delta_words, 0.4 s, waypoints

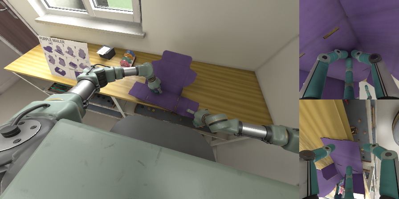R 298 625 254, 1 86 51, -88 26 -41, 74, tips 0 -45 146, 39 22 147, -38 22 147. L 71 641 455, 38 93 -3, 40 -13 91, 11, tips 0 14 147, 11 -6 144, -12 -7 147. Base. Head 15 59. Camera 659, 0 86 51, 100 0 0

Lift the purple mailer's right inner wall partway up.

R right 7 down 19 away 25 ccw 1 close 1t500499500i500500500m500500500 L left 5 down 15 near 2 tipleft 1 open 29t500500500i538483509m500500500 B500500500 E499500
